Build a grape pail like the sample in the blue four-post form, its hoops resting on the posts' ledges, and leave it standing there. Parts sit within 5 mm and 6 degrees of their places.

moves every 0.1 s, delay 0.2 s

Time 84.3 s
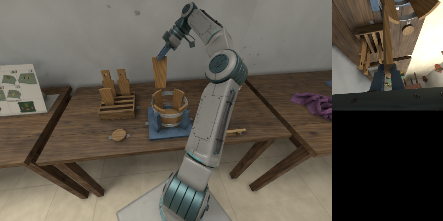C545 R492580420437576484511488401011e544554344

R505502500
hold
hold
R500513499
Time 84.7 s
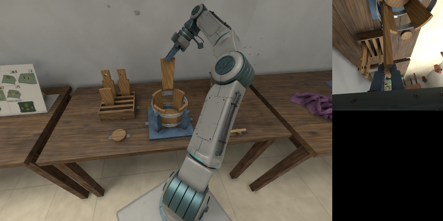C546 R500581419437576484511488401011e547555342

R500527498e512503496
R500539498501500500500e516504495
R500544497e516504495
R500547497501500500500
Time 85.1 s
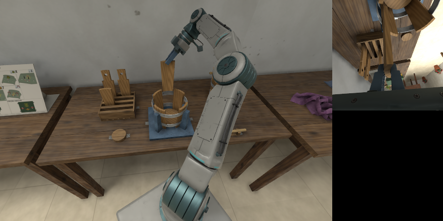C546 R500587419437576484511488401011e549555342

R501547497501500500500
R501542498
R500535498501500500500
R500531499
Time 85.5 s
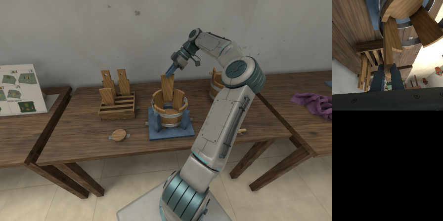C546 R500605418437576485511490401011e555558340

R501528499
R501523499
R500518499
R500516499
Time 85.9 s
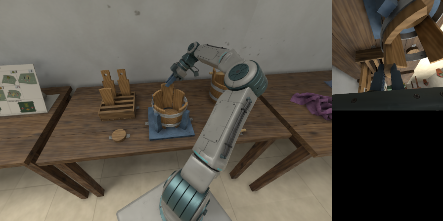C546 R500619417437576486511491401011e558561341

R500514499
R500509499
hold
R500501500
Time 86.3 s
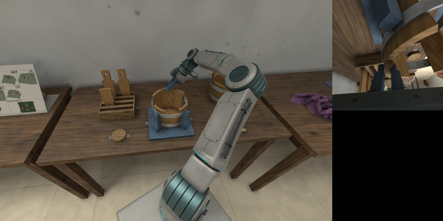C546 R500626417437576486511491401011e560563342

R500501500
R500501500500500500513
hold
hold
hold
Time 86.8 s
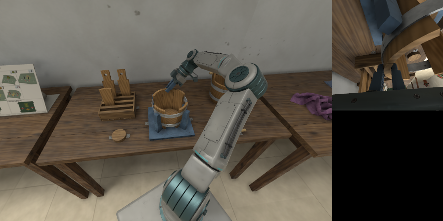C546 R500627416437576486511491401024e560563342

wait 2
R500490500
R500478500
R498473500
R493476500
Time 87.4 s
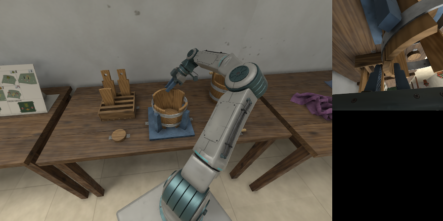C546 R500624417437576486511491401024e559563341

R480482501
R466488502499500500503
R454493503
R448496503
